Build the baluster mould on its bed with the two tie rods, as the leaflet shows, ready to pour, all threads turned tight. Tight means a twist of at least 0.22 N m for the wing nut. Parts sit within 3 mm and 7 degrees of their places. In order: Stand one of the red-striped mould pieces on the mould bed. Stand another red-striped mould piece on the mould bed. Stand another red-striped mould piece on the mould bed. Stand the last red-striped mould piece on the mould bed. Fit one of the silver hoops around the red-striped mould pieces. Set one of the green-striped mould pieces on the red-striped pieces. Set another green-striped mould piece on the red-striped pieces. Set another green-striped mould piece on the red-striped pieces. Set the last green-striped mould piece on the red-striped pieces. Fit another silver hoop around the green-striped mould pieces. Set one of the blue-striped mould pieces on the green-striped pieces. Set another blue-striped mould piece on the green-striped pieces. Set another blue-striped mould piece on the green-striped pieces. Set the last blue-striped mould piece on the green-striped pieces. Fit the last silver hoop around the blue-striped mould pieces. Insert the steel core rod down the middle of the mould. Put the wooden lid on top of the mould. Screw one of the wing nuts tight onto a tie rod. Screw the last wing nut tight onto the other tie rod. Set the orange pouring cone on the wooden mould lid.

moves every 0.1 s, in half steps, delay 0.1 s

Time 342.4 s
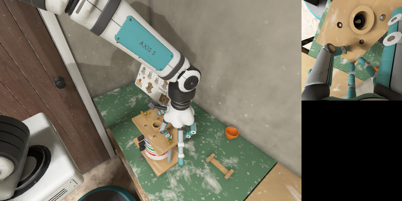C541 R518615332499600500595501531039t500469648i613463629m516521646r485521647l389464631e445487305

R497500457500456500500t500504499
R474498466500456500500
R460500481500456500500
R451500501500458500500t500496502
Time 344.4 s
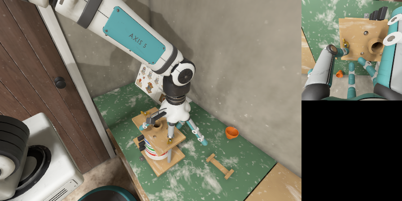C541 R514610333500600500525500597035t500475646i613463629m516521646r485521647l389464631e439485304

R483498472500432500500
R483500475500440500500
R487498480500450500500
R492498487500470500500
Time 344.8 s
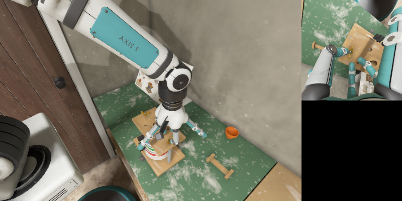C541 R510610328500600500477500597036t500475646i613463629m516521646r485521647l389464631e436483302

hold
hold
hold
hold
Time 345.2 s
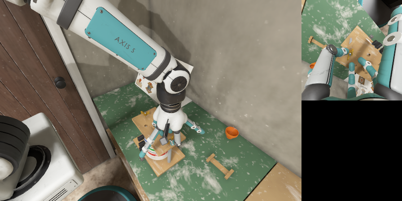C541 R510610326500600500464500593036t500475646i613463629m516521646r485521647l389464631e435483301

R498500499500496500500
R498500496500494500500
hold
R498498496500498500500
hold
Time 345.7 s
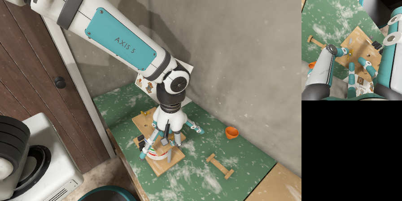C541 R509610326500600500461500592036t500475646i613463629m516521646r485521647l389464631e435483301

R498498499
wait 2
Rm499499500r501499500
Rt500504500m497497500r503496500
hold
Rt500504501m497497500r503496500
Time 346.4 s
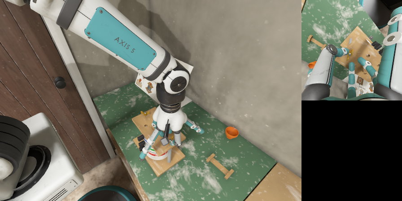C541 R509610326500600500461500592033t500475646i613463629m515520646r486520647l389464631e435483301

Rt500504501m497496500r503496500
Rt500502499i499500501m499498499r502498499
Rt500508496i496501503m495494497r505493496l501500500
Rt500501500i499500500m500501500r500499500l498500498
